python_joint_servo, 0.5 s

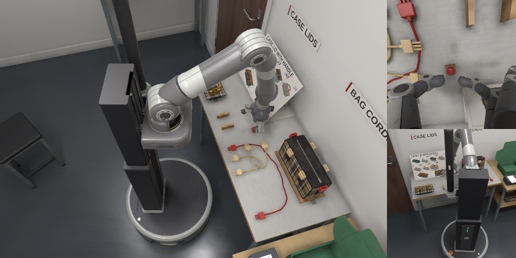R joints -9 50 14 112 -37 25 -55, 510 176 875, 0 0 -100, -10 99 0, 27, tips 0 -26 157, 30 124 158, 0 24 160, -30 122 159. Torso joints 900. Base. Camera 189 -691 2164, -1 54 -84, 100 1 -1
arm.servo_j([-0.162, 0.873, 0.244, 1.955, -0.638, 0.434, -0.966])
arm.gripper.move(0.027)
arm.move_thumb(0.000, -0.026, 0.157)
arm.move_index(0.030, 0.124, 0.158)
arm.move_middle(0.000, 0.024, 0.160)
arm.move_ring(-0.030, 0.122, 0.159)
torso.move(0.900)
base.move(0.000, 0.000, 0.000)

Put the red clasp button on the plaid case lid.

arm.servo_j([-0.186, 0.939, 0.212, 1.926, -0.646, 0.384, -0.935])
arm.move_index(0.030, 0.125, 0.157)
arm.move_ring(-0.030, 0.125, 0.157)
